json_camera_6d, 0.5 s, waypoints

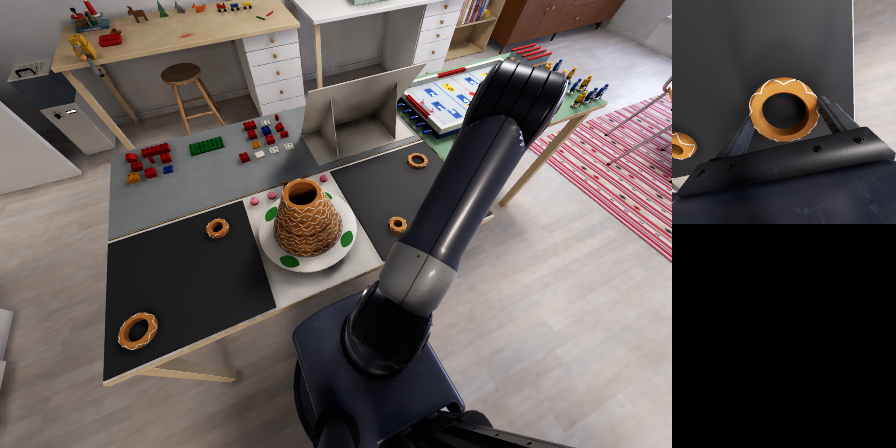R 374 -94 844, -1 55 84, 92 -33 23, 91. Base. Camera 694, 0 -54 -84
{"arm": {"position": [0.374, -0.094, 0.844], "rotation": [-0.403, -0.768, 0.499, 0.915, -0.333, 0.226], "gripper": 0.091}, "base": [0.000, 0.000, 0.000]}

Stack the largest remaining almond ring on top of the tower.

{"arm": {"position": [0.374, -0.114, 0.813], "rotation": [-0.403, -0.764, 0.503, 0.915, -0.335, 0.223], "gripper": 0.088}, "base": [0.000, 0.000, -0.001]}
